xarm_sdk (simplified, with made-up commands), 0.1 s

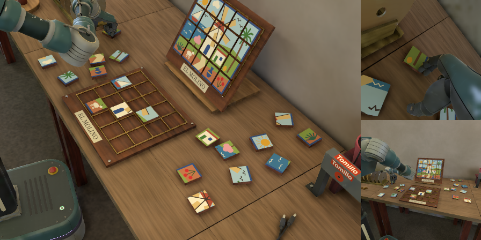R 462 193 856, -11 -4 -99, 88 47 -12, 71, tips 15 4 125, 23 90 125, 6 90 125, -9 40 66, -21 39 59. Base. Camera 203 -1277 1848, 27 65 -71, 93 -37 1
arm.set_servo_cartesian([461.6, 193.5, 856.2, -173.1, -0.8, 117.9])
arm.set_gripper_position(630)
arm.move_thumb(14.8, 3.8, 124.6)
arm.move_index(23.4, 89.7, 125.5)
arm.move_middle(6.1, 90.1, 125.3)
arm.move_ring(-9.4, 40.4, 66.0)
arm.move_little(-21.1, 38.8, 59.4)
base.move(0.0, 0.0, 0.0)

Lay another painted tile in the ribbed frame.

arm.set_servo_cartesian([475.2, 202.9, 868.0, -175.3, -0.7, 117.9])
arm.set_gripper_position(626)
arm.move_thumb(14.7, 4.0, 124.6)
arm.move_index(23.3, 89.5, 125.5)
arm.move_middle(6.5, 90.2, 125.3)
arm.move_little(-20.9, 38.8, 59.5)
